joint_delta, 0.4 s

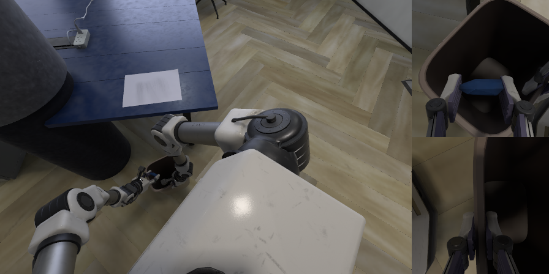R joints 58 -5 72 -32 35 -33, 384 -126 367, 25 36 -90, 90 -42 8, 9. L joints 66 -19 58 112 -32 9, 479 -88 464, 14 -67 -73, -98 -20 0, 41. Torso joints 585. Camera 95 -53 1379, 29 -38 -88, -80 -60 0

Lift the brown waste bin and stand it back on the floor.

R514462472504463509491 L346514231257548729494
